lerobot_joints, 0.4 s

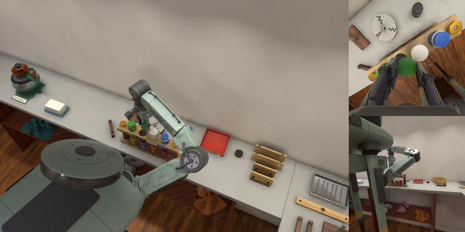R joints 44 118 -56 115 130 -105 103, 529 140 225, 0 -1 -100, -32 -95 1, 41. Torso joints 613. Base. Camera -24 -518 1405, 46 39 -80, 64 -77 -1
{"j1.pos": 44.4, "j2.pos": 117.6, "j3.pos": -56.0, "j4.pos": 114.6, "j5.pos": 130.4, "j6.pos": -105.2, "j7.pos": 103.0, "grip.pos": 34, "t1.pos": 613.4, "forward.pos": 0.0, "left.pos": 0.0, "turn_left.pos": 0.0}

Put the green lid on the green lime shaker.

{"j1.pos": 30.0, "j2.pos": 118.0, "j3.pos": -60.1, "j4.pos": 112.1, "j5.pos": 127.9, "j6.pos": -103.2, "j7.pos": 110.1, "grip.pos": 30, "t1.pos": 612.5, "forward.pos": 0.0, "left.pos": 0.0, "turn_left.pos": 0.0}
